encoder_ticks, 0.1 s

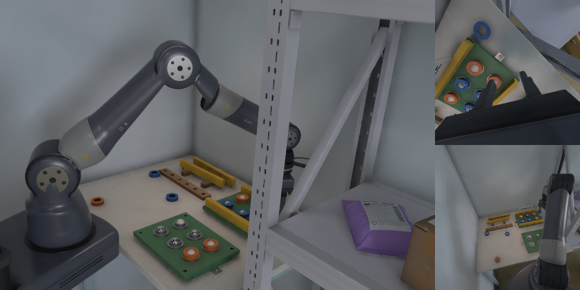R joints 43 54 64 0 62 6, 470 -385 904, 0 0 -100, -76 -65 0, 52. Torso joints 515. Base. Camera -501 -753 1481, 81 47 -36, 52 -85 5
2540,2661,2771,2048,2759,2118,52,515,0,0,2048

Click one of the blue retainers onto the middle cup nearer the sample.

2529,2745,2604,2049,2834,2210,52,515,0,0,2048
